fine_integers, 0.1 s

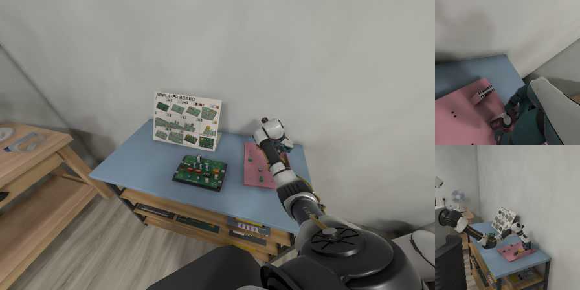R 446 -610 51, 0 0 -100, -17 -98 0, 20, tips 15 22 124, 15 72 125, 6 43 74, -10 40 66, -21 40 59. Base. Head -26 41. Camera 84 -42 636, 65 -32 -68, -44 -90 1
44586,-60967,5147,-31277,2725,63,2017,1460,2237,12413,1545,7212,12541,635,4296,7390,-984,4047,6601,-2147,3952,5924,0,0,0,-4504,7201

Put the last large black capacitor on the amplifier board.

44568,-60917,5123,-31278,2728,60,1599,1460,2637,12413,1445,6712,12541,632,4304,7409,-988,4070,6568,-2090,3962,5879,8,-9,0,-4476,7213
